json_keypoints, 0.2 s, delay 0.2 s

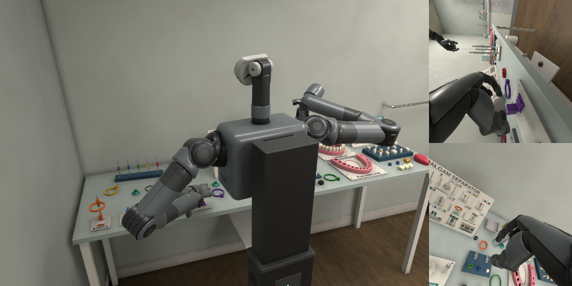R 419 -431 1182, 0 1 -100, 95 -32 0, 17, tips 17 23 124, 26 69 125, 6 44 75, -13 40 67. L 408 129 907, 76 -9 -64, 0 99 -14, 19, tips 17 -22 108, 26 -69 110, 6 -45 65, -13 -42 58. Base. Camera -854 480 1754, 87 -30 -40, -34 -94 -4
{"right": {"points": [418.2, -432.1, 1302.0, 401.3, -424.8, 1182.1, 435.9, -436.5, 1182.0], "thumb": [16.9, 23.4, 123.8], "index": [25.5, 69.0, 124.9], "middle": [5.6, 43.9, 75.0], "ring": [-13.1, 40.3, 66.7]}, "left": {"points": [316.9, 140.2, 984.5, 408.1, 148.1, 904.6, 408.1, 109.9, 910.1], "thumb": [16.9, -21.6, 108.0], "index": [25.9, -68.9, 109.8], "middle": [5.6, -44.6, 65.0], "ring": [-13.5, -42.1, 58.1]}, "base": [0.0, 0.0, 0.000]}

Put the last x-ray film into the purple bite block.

{"right": {"points": [418.8, -432.1, 1301.7, 401.9, -424.8, 1181.7, 436.4, -436.6, 1181.7], "thumb": [17.2, 22.9, 123.7], "index": [25.9, 68.4, 124.9], "middle": [5.6, 43.9, 75.1], "ring": [-13.2, 40.3, 66.3]}, "left": {"points": [306.7, 142.3, 969.9, 408.8, 141.9, 905.7, 408.2, 118.6, 909.3], "thumb": [17.2, -24.9, 106.6], "index": [24.9, -62.8, 107.6], "middle": [5.6, -44.6, 64.9], "ring": [-13.2, -41.3, 58.7]}}
